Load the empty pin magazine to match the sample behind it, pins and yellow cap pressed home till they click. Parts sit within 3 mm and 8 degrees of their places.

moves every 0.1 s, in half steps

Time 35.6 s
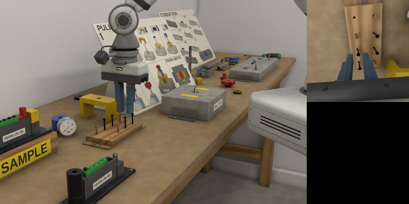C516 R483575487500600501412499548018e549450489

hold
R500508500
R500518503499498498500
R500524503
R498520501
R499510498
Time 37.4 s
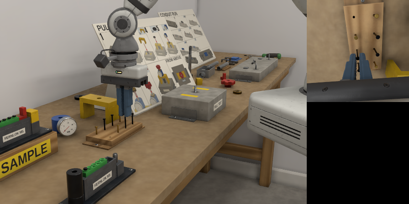C516 R483577488500600500412500547006e548451489

R498424474
R491434446
R488454419
R483478399
R482490392
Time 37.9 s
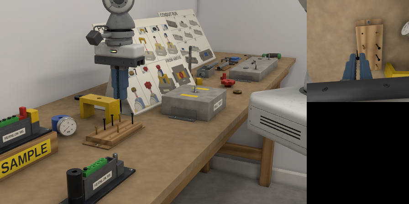C516 R481562472500600500412500547006e554447482

R484498391
R484498391
R483498392
R483498392
R483500392
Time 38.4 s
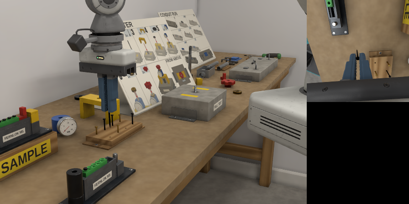C516 R476562445501600500412500547006e551452469

R484500391
R483500392
R485498395
R485498405
R488500419
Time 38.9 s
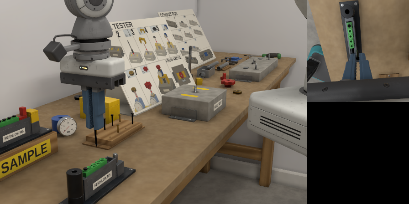C516 R472562419501600500412500547006e547462456

R490508442
R494516466
R499514486
R499506496
hold
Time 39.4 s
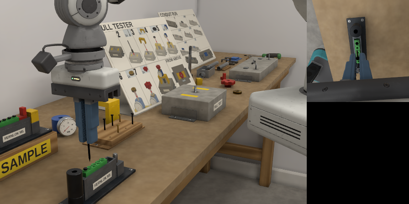C516 R471564410500600500412500547006e546467451

hold
R501510502507500502500
R501518502512500506500
R502522499
R500522500
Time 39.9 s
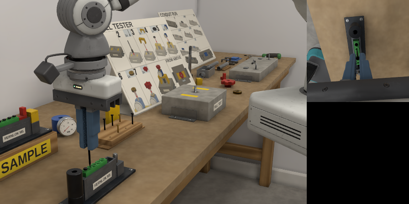C516 R471567410498600505412496547006e546468449

R500526500
R500532500
R500534500
R500532500
R501522502
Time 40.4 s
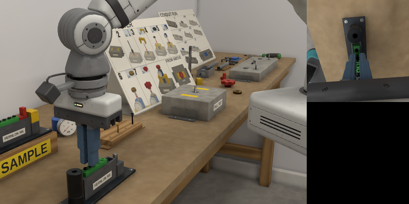C516 R471575410498600505412496547006e544472448

hold
hold
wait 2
R500498500501500502510
R500498500501500502508
hold
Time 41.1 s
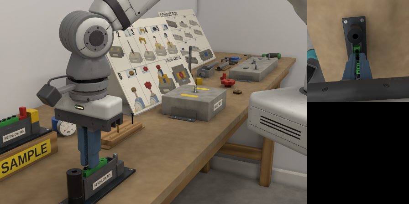C516 R471576410497600505412495547006e544472448

hold
R500498503500500500504
R500484513
R499472528499500498500
R498476560
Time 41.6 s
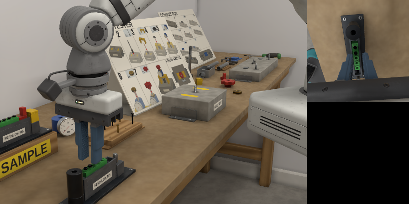C516 R471574412497600506412495547018e544470450

R498490590497502500500
R497498611497502500500
R498498618
R499500620499500498500
R499500620498500497500
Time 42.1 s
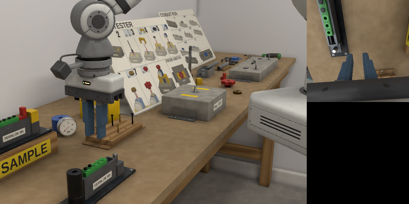C516 R471572439498600503412497548018e545461464

R499498620
R497500621499500498500
R497500621
R498500618499500498500
R497500608
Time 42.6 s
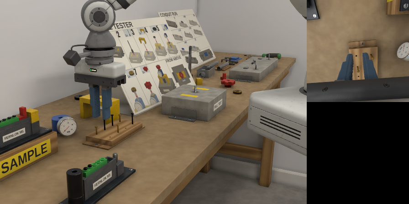C516 R470572469500600501412499548018e544457479

R499502594499500498500
R500514566
R499524538
R500522513500500500500
hold
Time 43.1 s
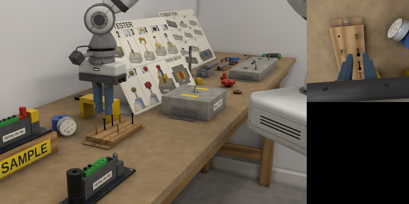C516 R470575484500600501412500547018e542458487

hold
R500498500
hold
R500504503
R500514503
R498520504
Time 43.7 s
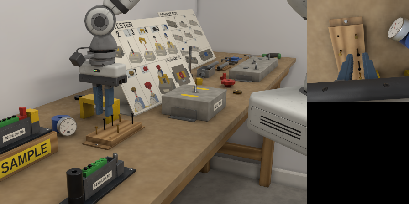C516 R470576484500600501412500548018e542458487

R498522501
R500514500
R502508499
hold
R500500500
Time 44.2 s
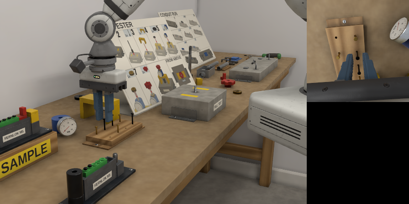C516 R470580484500600501412500548018e540460487

R500500500500500500482
hold
hold
hold
hold
hold
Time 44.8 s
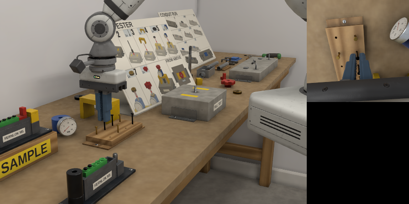C516 R470580484500600501412500548006e540460487

R500488500
R500468500
R499442493
R501424482
R501426456
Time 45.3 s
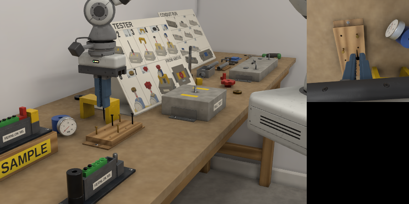C516 R470570483500600500412500548006e544455487

R503444425
R505468398
R504488388
R504496388
R506500387
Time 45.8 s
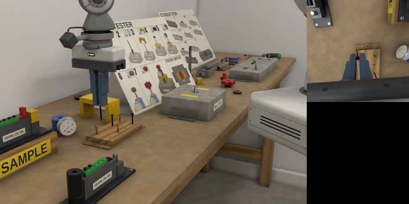C516 R471562457500600501412500548006e548453476

R505498385
R505498385
R504498388
R504500388
R504498394
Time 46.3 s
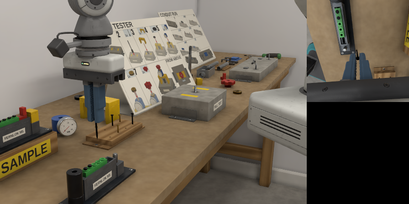C516 R472562431500600501412500548006e548458462

R504498404
R503504425
R502514450
R500516474
R500510490
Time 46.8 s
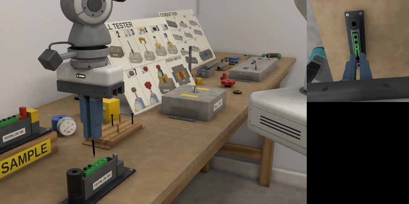C516 R473564414500600501412500548006e547464453

hold
hold
R503508500505500504500
R502518499510500507500
R503524498
R500522500
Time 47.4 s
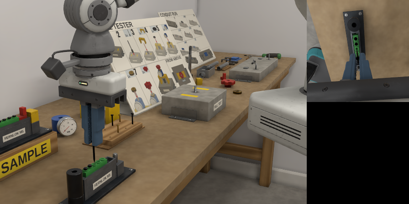C516 R473567413497600505412495547006e547465451

R501526502
R500532500
R499536498
R500532500
R500522500
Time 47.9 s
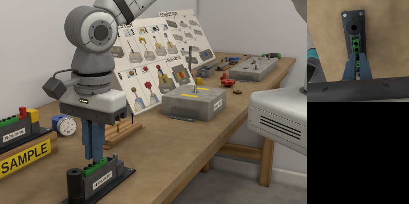C516 R473575413497600505412495547006e545469450

hold
R500500500
hold
hold
R500498500500500500510
R500498500500500500508
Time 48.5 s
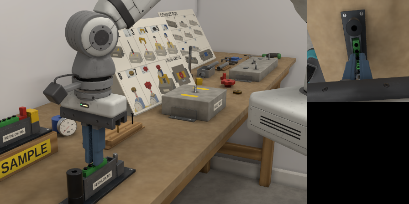C516 R473576413497600505412495547006e545469450

hold
hold
hold
hold
R500492507500500500504
R501478517
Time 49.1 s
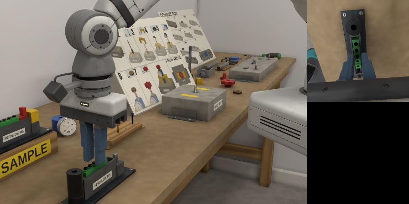C516 R473575413497600505412495547014e545469450

R502472539
R501482567499500498500
R501496593
R501500606499500498500
R503498609497500500500
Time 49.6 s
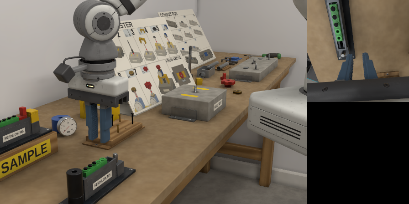C516 R473572434498600504412496547018e546461459

R503498612
R503500612499500498500
R503500612499500498500
R503500612499500498500
R502498614499500498500
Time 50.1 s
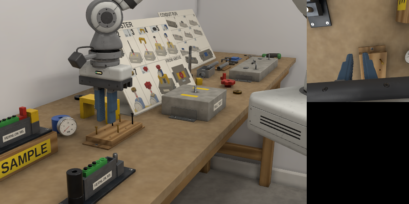C516 R474572462499600502412498547018e546455474

R501500613499500498500
R502500610499500498500
R502500604499500498500
R502502594
R502510572
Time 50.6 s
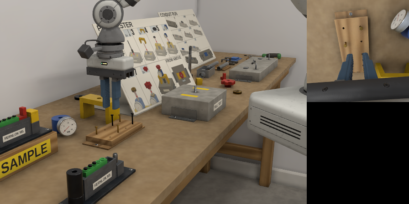C516 R474572486500600500412500548018e546453488

R500522543499500498500
R500524520
hold
hold
hold
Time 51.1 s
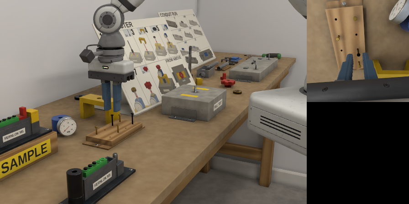C516 R474575492500600500412500547018e544455492

hold
R500510503
R500518503501500502500
R500522503
R500518500
R500510500
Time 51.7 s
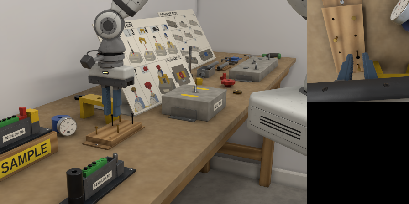C516 R474579492500600500412500547018e543457492

hold
hold
R500500500500500500482
hold
hold
hold
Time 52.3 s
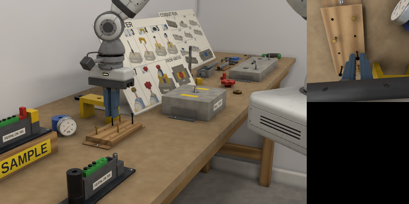C516 R474580492500600500412500547007e542457492

hold
hold
R500488500
R500466500
R501440492
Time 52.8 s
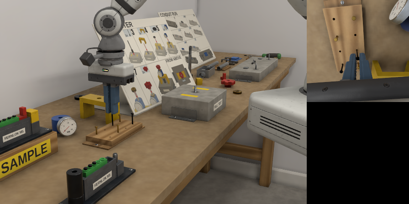C516 R474576492500600500412499547006e544456492

R502420476
R501426449
R501448416
R500474392
R500488382
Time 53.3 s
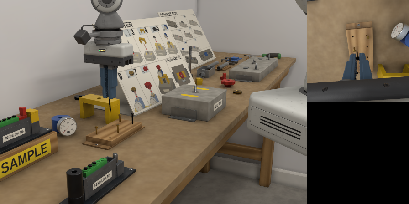C516 R474562474500600501412499547006e550450484

R501496380
R500498382
R501500380
R500498382
R500498382
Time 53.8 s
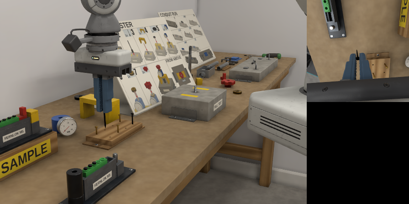C516 R474562444500600501412499548006e550453470

R501498380
R500500386
R502500398
R500504419
R500514444
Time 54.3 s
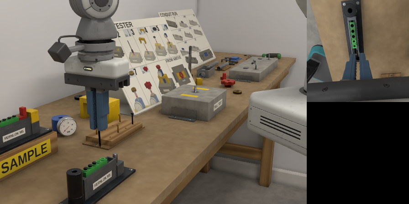C516 R475562420500600501412500547006e549460457

R500516470
hold
hold
hold
hold
R499510498505500504500
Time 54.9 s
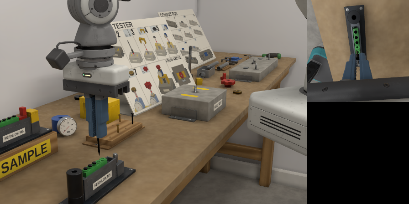C516 R475564417500600500412500548006e548462454

R500518497510500507500
R500524497509500505500
R500522500
R498526501
R500532500
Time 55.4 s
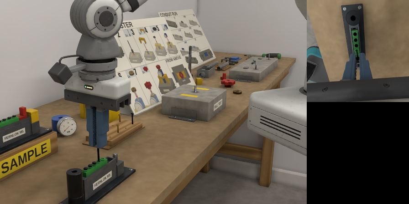C516 R474569416497600505412495547006e547464452

R500536500
R501534502
R500522500
hold
R500498500
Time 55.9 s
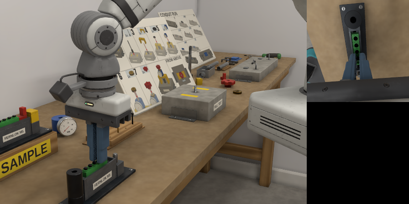C516 R474576416497600505412495547006e545467451

hold
hold
R500500500500500500510
R500500500500500500508
hold
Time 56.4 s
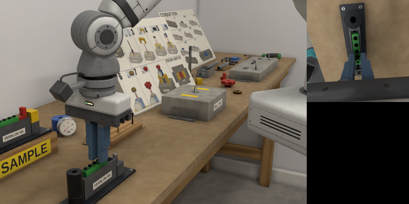C516 R474576416497600505412495547015e545467451

hold
R502492506500500500504
R503478518
R506472541
R511480567
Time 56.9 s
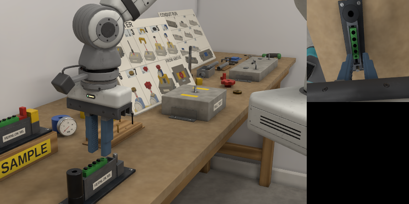C516 R475572420496600505412495547018e547464453

R515494592499500498500
R518500605
R517500611498502497500
R518498612
R518498612499500498500
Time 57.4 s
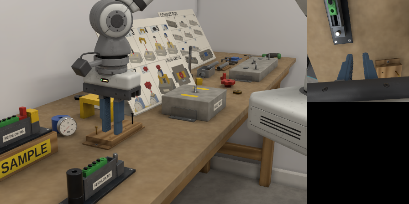C516 R479572445498600503412497548018e549455467

R520500611499500498500
R520500611499500498500
R518500612499500498500
R518500612499500498500
R518498612499500498500
